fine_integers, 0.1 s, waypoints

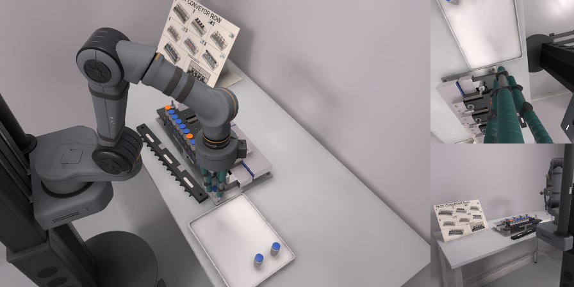R 422 -204 987, 1 -1 -100, -79 -61 0, 21. Base. Camera 209 -660 1746, 27 60 -75, 92 -40 1
42173,-20364,98683,28151,-13770,179,2073,0,0,0

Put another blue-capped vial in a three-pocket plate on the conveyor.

42887,-14428,100137,28273,-13801,-40,1683,-38,-7,1
